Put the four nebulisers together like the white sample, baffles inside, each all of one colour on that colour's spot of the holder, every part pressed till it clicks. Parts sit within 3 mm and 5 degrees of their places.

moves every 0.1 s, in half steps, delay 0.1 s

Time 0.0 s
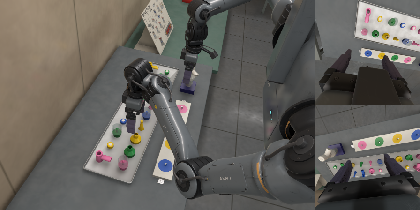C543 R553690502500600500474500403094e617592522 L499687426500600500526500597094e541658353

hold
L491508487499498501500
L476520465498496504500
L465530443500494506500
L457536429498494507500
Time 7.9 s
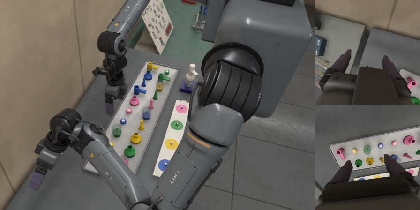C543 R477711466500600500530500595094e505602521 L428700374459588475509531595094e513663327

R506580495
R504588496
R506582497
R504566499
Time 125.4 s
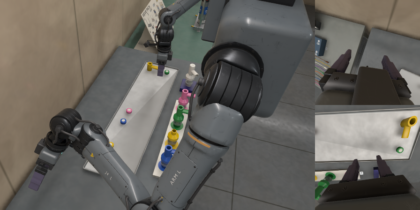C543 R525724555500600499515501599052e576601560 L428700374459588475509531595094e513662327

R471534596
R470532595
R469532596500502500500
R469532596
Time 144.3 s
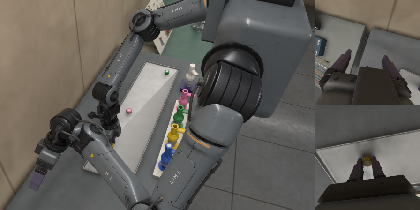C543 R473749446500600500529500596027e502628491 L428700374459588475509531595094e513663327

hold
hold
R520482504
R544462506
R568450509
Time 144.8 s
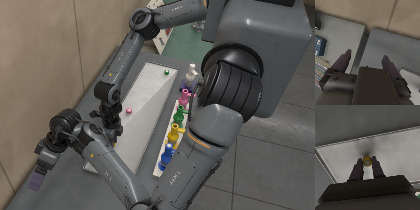C543 R477745447500600501529499596027e502626496 L428700374459588475509531595094e513663327

R586446508499498499500
R594448509e509472554
R596450510e508474544
R599450510501498499500
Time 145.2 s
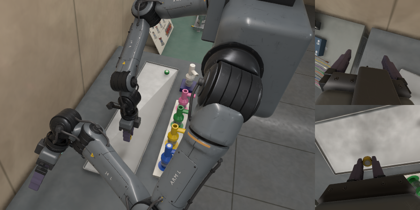C543 R497733449500600500529500596027e504619508 L428700374459588475509531595094e513662327

R599450510
R596452510500498500500
R594452509
R596452510501498499500
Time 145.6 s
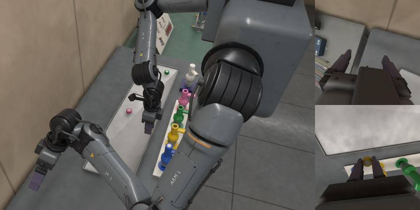C543 R521721451499600500527500596027e506617515 L428700374459588475509531595094e513663327

R594454511501498499500e497494500
R583464508
R568474506
R547490504501498499500
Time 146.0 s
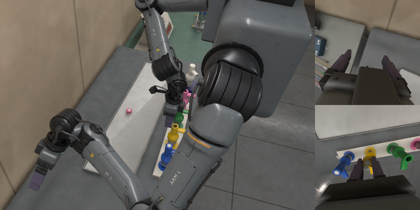C543 R538713453500600500526500597027e506617514 L428700374459588475509531595094e513663327

R527504503
R511506501
hold
hold
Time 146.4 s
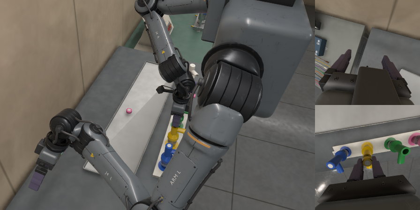C543 R540714453500600501526499597027e506619513 L428700374459588475509531595094e513663327

hold
R500506500
R500514500
R500516500
R500514500
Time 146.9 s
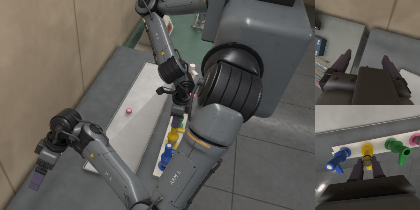C543 R540717453500600501526499597027e507621514 L428700374459588475509531595094e513663327

R500514500
R500514500
R500512500
R500514500
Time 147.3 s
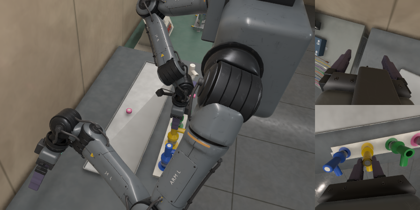C543 R540718453500600501526499597027e507622514 L428700374459588475509531595094e513663327

hold
hold
R500508500500500500525
R500502500
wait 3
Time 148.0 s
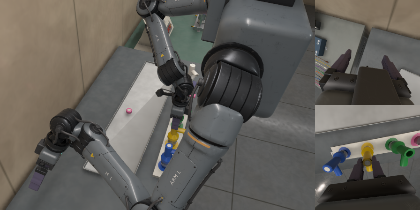C543 R540718453500600501526499597031e507622514 L428700374459588475509531595094e513663327

hold
R500498500
hold
hold
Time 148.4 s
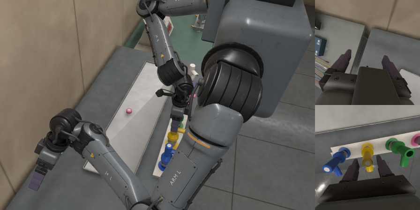C543 R540718453500600501526499597052e507622514 L428700374459588475509531595094e513663327

hold
R493474507
R482454516
R460470539500502500500
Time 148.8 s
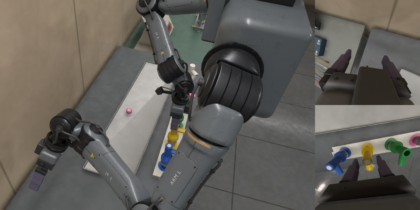C543 R537712456500600500525499597052e507617516 L428700374459588475509531595094e513663327

R442500555e533456575
R433524563500502500500
R432540562e562500574
R436546561e558510558
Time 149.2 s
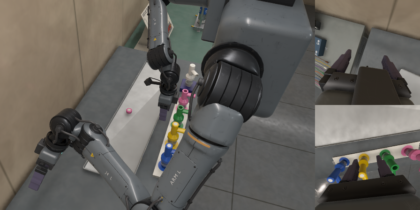C543 R524717467500600501527499596052e517612532 L428700374459588475509531595094e513663327

R438548562500502500500
R433546561
R433546561499502501500
R435546559
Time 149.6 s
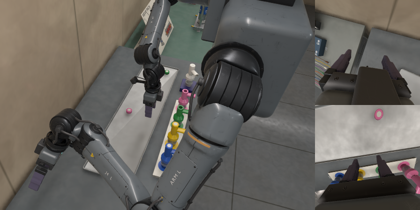C543 R509729483501600500528500596052e524612539 L428700374459588475509531595094e513663327

R436546561
R435546559500502500500e513522502
R436546558
R448542550501502501500
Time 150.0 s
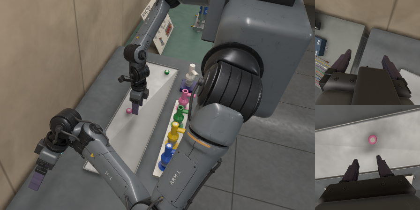C543 R496738494501600500529500596052e526616539 L428700374459588475509531595094e513663327

R457534539500502503500
R472526526
R485518516
hold
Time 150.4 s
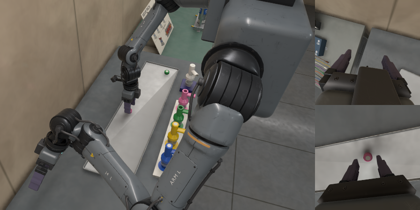C543 R489744501500600500530500596052e525619537 L428700374459588475509531595094e513663327

R499502501
hold
hold
R501516499500500500460
R500528500500500500460
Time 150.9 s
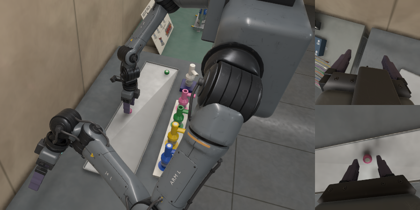C543 R489746501500600500530500595052e524620536 L428700374459588475509531595094e513663327

R501524499500500500460
R500512500
R500504503500500500461
hold
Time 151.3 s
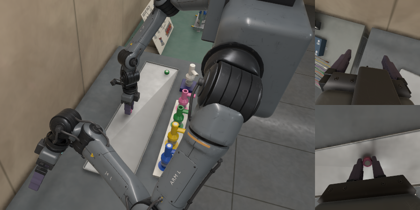C543 R489749501500600500530500596028e524622535 L428700374459588475509531595094e513663327

hold
R500502500
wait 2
R521482502
R544460506
R569450513
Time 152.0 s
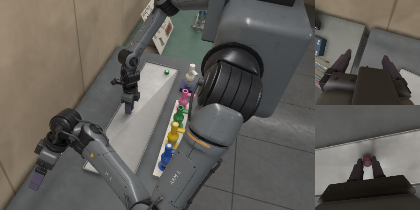C543 R492746501500600500530500595028e527619539 L428700374459588475509531595094e513663327

R583448514500498500500
R593448513
R594450514e583472552
R594452514499498499500e590478545
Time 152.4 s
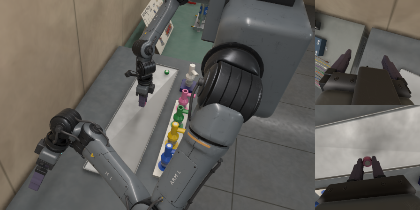C543 R511735504499600500529500596028e543612551 L428700374459588475509531595094e513663327

R594450514
R594450514500498500500e600474533
R593452516e608474526
R596452516
